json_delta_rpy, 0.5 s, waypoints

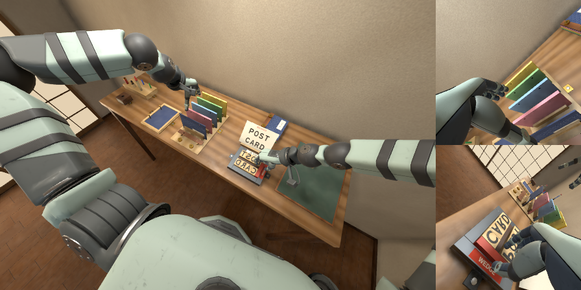R 416 -47 47, -1 3 -100, 22 97 3, 16, tips 13 20 104, 12 60 104, 5 36 58, -8 34 52. L 508 290 205, 0 0 -100, -100 0 0, 81, tips 13 10 103, 18 -89 104, 3 -89 105, -11 -90 102. Base. Camera 119 27 592, 50 20 -84, 37 -93 0

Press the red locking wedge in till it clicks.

{"right": {"position": {"x": -6.5, "y": -16.3, "z": 4.3}, "rotation": {"roll": -1.5, "pitch": 0.0, "yaw": 2.2}, "grip": 0.17, "thumb": {"thumb_x": 0.0, "thumb_y": 1.3, "thumb_z": 0.0}, "index": {"index_x": 0.0, "index_y": -3.0, "index_z": 1.0}, "middle": {"middle_x": 0.0, "middle_y": 1.0, "middle_z": 4.0}, "ring": {"ring_x": 0.0, "ring_y": 0.3, "ring_z": 2.8}}, "left": {"position": {"x": -0.1, "y": -0.1, "z": 0.1}, "rotation": {"roll": 0.0, "pitch": -0.1, "yaw": 0.0}}, "base": {"forward": 0.1, "left": 0.1, "turn_left": 0.0}}
